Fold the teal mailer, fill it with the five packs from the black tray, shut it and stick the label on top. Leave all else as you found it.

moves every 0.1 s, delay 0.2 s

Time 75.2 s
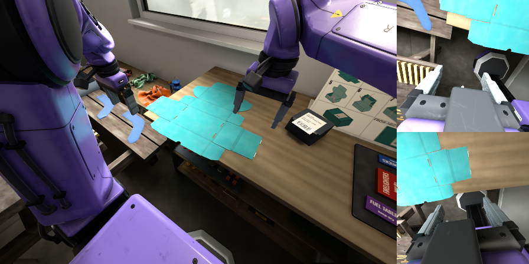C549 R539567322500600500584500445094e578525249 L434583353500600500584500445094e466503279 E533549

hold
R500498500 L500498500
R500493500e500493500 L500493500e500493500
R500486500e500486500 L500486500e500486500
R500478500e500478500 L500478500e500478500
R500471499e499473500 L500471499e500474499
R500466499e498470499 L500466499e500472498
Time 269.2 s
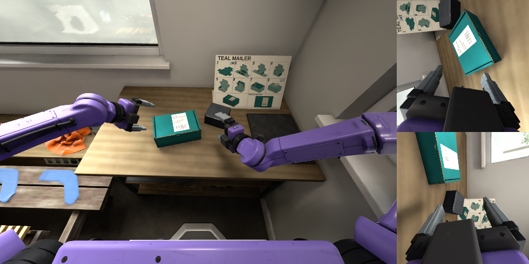C552 R522613347461537584485407534094e608542284 L447608355542570557459571443094e372559259 E500552

hold
hold
hold
hold
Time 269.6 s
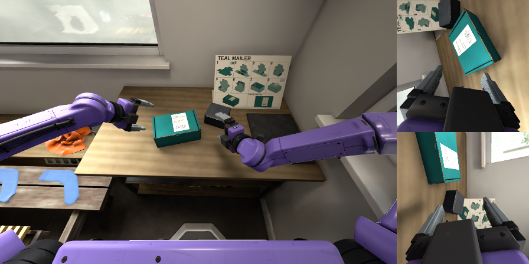C552 R522613347461537584485407534094e608542283 L447608355542571557459571443094e372559259 E500552

hold
hold
hold
hold
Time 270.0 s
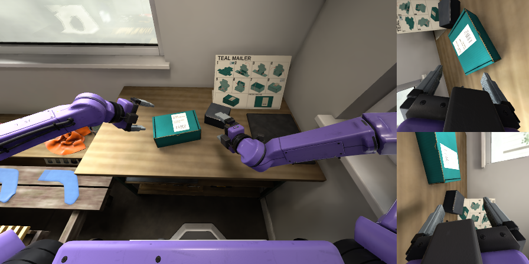C552 R522613347461537584485407534094e608542283 L447608355542571557459571443094e372559259 E500552

hold
hold
hold
hold
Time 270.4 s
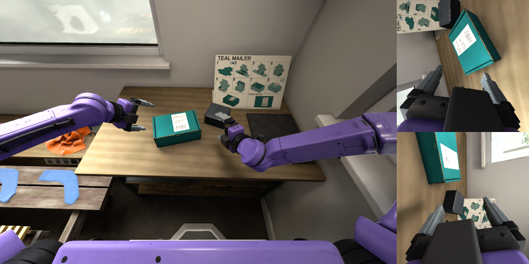C552 R522613347461537584485407534094e608542283 L447608355542571557459571443094e372559259 E500552

done
